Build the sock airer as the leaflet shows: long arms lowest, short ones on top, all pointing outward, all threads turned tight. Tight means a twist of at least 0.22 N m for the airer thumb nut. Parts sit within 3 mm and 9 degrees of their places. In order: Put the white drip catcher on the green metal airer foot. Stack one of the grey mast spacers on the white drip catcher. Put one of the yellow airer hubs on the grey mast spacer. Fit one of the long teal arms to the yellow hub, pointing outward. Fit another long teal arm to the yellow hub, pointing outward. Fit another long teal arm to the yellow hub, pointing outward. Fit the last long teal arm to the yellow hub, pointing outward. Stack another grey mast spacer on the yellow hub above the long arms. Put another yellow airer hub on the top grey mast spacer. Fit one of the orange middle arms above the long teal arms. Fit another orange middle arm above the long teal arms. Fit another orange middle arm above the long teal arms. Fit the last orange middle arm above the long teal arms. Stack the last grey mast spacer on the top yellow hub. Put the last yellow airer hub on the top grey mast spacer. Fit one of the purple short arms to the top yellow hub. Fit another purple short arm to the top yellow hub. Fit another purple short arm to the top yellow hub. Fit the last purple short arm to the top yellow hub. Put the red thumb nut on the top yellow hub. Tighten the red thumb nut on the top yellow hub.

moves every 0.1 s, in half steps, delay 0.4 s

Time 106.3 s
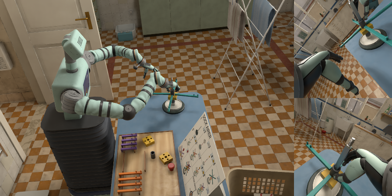C538 R518773619501593536600498502037t513514604i520564606m506564605e451748543 L484777668500600500400500498081t513510603i518411604m503410605e416748726

R454504399504492501500
R447512386507486504500
R444518380507480504500
R444526383510478503500
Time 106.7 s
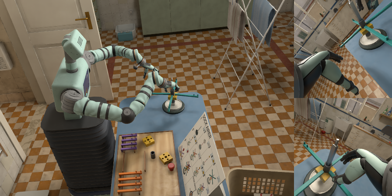C538 R514770608501593536600497503058t512504605i520575606m506575605e449750529 L484777668500600500400500498081t513510603i518411604m503410605e416749726

R444534386512478505500
R443540387510476506500
R443548390510476506500
R442554394510476506500
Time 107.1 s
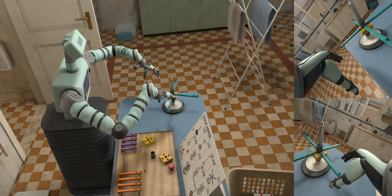C538 R503773584496591541599498514070t512498604i520581606m506580605e434755503 L484777668500600500400500498081t513510603i518411604m503410605e416749726

R442560397510478506500
R446562403510480506500
R453558422507484504500
R464548444505488504500
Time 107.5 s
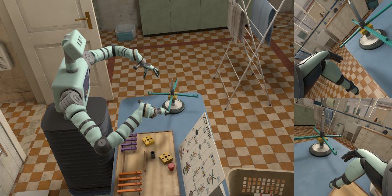C538 R489785558484587547594499533070t512498604i520581606m506580605e415757486 L484777668500600500400500498081t513510603i518411604m503410605e416749726

R475532464503492503500
R485520480
R492508491
hold
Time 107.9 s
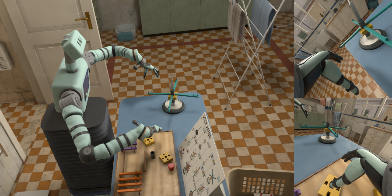C538 R480796542477583550590499543070t512498604i520581606m506580605e401761481 L484777668500600500400500498081t513510603i518411604m503410605e416749726

hold
hold
hold
hold
